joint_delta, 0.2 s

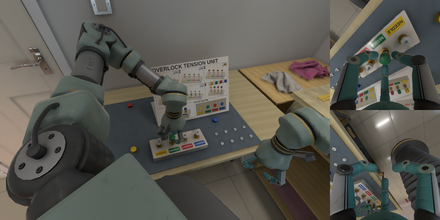R joints 89 12 -103 97 -120 91 51, 464 1 137, 0 0 -100, -99 -12 0, 36, tips 0 -26 132, 23 13 133, -23 13 133. L joints 101 61 -132 126 -125 72 -169, 361 316 93, 0 0 -100, -80 59 0, 35, tips 0 26 146, 22 -13 146, -22 -13 147. Torso joints 389. Base. Head 47 46. Camera 81 61 664, 47 50 -73, 73 -68 0

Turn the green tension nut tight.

Rt500500500i500499500m500500500 L469513544501488528708501t500499500i500500500m500500500 B500500500
